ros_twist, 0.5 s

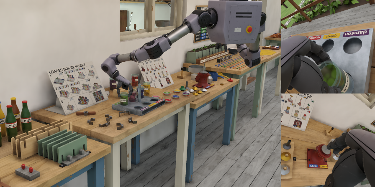R 496 -330 317, 6 0 -100, 100 0 6, 96, tips 15 -12 123, 26 105 124, 5 106 125, -16 106 122, -40 102 103. L 251 634 97, 1 0 -100, 25 97 1, 47, tips 16 -15 125, 23 -76 125, 5 -77 125, -12 -43 56, -28 -40 51. Base. Camera -1675 1444 709, 87 -42 -28, -43 -90 2

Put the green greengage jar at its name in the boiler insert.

right_twist: {linear: {x: 0.000, y: 0.000, z: 0.000}, angular: {x: 0.00, y: 0.00, z: 0.00}}
right_gripper: {position: 0.096}
right_thumb: {thumb_x: 0.000, thumb_y: 0.000, thumb_z: 0.000}
right_index: {index_x: 0.000, index_y: 0.000, index_z: 0.000}
right_middle: {middle_x: 0.000, middle_y: 0.000, middle_z: 0.000}
right_ring: {ring_x: 0.000, ring_y: 0.000, ring_z: 0.000}
right_little: {little_x: 0.000, little_y: 0.000, little_z: 0.000}
left_twist: {linear: {x: -0.001, y: 0.000, z: 0.001}, angular: {x: 0.00, y: 0.00, z: 0.00}}
left_gripper: {position: 0.049}
left_thumb: {thumb_x: -0.017, thumb_y: 0.126, thumb_z: 0.067}
left_index: {index_x: 0.006, index_y: -0.068, index_z: 0.023}
left_middle: {middle_x: 0.000, middle_y: -0.068, middle_z: 0.028}
left_ring: {ring_x: 0.000, ring_y: 0.000, ring_z: 0.000}
left_little: {little_x: 0.000, little_y: 0.000, little_z: 0.000}
cmd_vel: {linear: {x: 0.000, y: 0.000}, angular: {z: 0.000}}
